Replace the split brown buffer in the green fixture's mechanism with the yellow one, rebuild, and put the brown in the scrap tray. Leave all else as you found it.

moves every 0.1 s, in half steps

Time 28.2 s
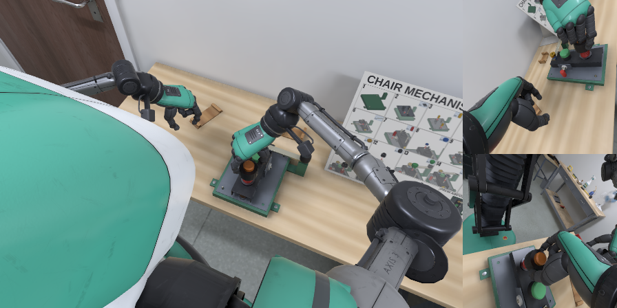C557 R510679355500600500409500458027t516517625i514574626m506544563r490542556l478542551e563612293 L467675388500600500407500464021t515479624i515428625m506456575r490460566l479461560e370617342

R498498501500390500500
R498498501499388498500e417476570
R497496499501388497500
R497496499501402497500
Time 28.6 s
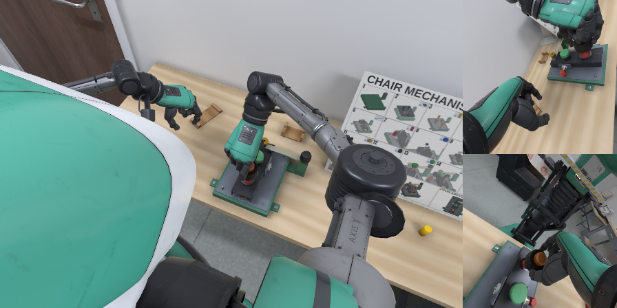C557 R510679355500600501465500406027t516517625i514574626m506544563r490542556l478542551e548608306 L467675388500600500407500464021t515479624i515428625m506456575r490460566l479461560e370617342

R497496499499422498500
R497496499499452498500t497517496i503480495m500501499r500501500e473486518
hold
R498496501500494500500
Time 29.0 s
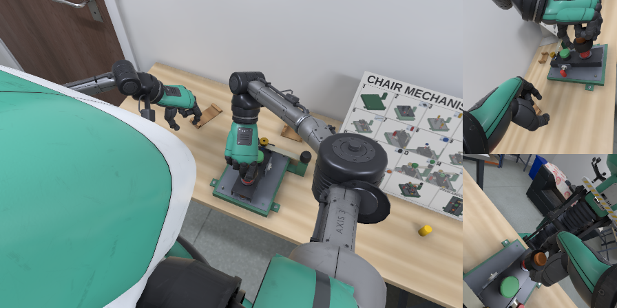C557 R510679354500600500492500400028t515516624i515573625m506545562r490543556l478542551e542606310 L467675388500600500407500464021t515479624i515428625m506456575r490460566l479461560e370617342

hold
R496496502
Rt499516497i502482496
Rt500507499i501492499
R496496502500496500500t500499500i500501500
